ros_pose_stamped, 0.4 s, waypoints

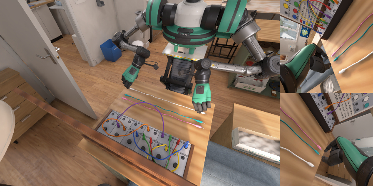R 422 -220 85, 0 -38 -92, 100 1 -1, 8, tips 15 30 124, 15 63 125, 6 44 74, -10 40 66, -21 39 60. L 425 204 84, 0 39 -92, -100 3 1, 7, tips 15 -31 124, 15 -62 125, 7 -43 74, -10 -41 66, -22 -39 60. Base. Camera 877 145 635, -57 -37 -73, -46 88 -8
right_pose: {position: {x: 0.4217, y: -0.2195, z: 0.0845}, orientation: {x: 0.690, y: 0.697, z: -0.139, w: 0.135}}
right_gripper: {position: 0.0079}
right_thumb: {thumb_x: 0.0153, thumb_y: 0.0304, thumb_z: 0.1240}
right_index: {index_x: 0.0152, index_y: 0.0625, index_z: 0.1255}
right_middle: {middle_x: 0.0063, middle_y: 0.0441, middle_z: 0.0737}
right_ring: {ring_x: -0.0100, ring_y: 0.0402, ring_z: 0.0660}
right_little: {little_x: -0.0211, little_y: 0.0391, little_z: 0.0597}
left_pose: {position: {x: 0.4250, y: 0.2040, z: 0.0842}, orientation: {x: -0.682, y: 0.704, z: 0.141, w: 0.138}}
left_gripper: {position: 0.0068}
left_thumb: {thumb_x: 0.0153, thumb_y: -0.0309, thumb_z: 0.1241}
left_index: {index_x: 0.0153, index_y: -0.0623, index_z: 0.1252}
left_middle: {middle_x: 0.0065, middle_y: -0.0432, middle_z: 0.0742}
left_ring: {ring_x: -0.0101, ring_y: -0.0407, ring_z: 0.0656}
left_little: {little_x: -0.0215, little_y: -0.0392, little_z: 0.0599}
base: {forward: 0.0000, left: 0.0000, turn_left: 0.000}

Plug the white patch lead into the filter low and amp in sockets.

right_pose: {position: {x: 0.4022, y: -0.2259, z: 0.0641}, orientation: {x: 0.686, y: 0.682, z: -0.181, w: 0.178}}
right_gripper: {position: 0.0077}
right_index: {index_x: 0.0151, index_y: 0.0626, index_z: 0.1254}
right_ring: {ring_x: -0.0100, ring_y: 0.0402, ring_z: 0.0659}
right_little: {little_x: -0.0216, little_y: 0.0391, little_z: 0.0594}
left_pose: {position: {x: 0.4075, y: 0.2139, z: 0.0637}, orientation: {x: -0.681, y: 0.687, z: 0.179, w: 0.179}}
left_gripper: {position: 0.0074}
left_index: {index_x: 0.0151, index_y: -0.0626, index_z: 0.1254}
left_middle: {middle_x: 0.0065, middle_y: -0.0431, middle_z: 0.0742}
left_ring: {ring_x: -0.0102, ring_y: -0.0407, ring_z: 0.0652}
left_little: {little_x: -0.0210, little_y: -0.0391, little_z: 0.0591}
base: {forward: 0.0001, left: 0.0000, turn_left: 0.000}
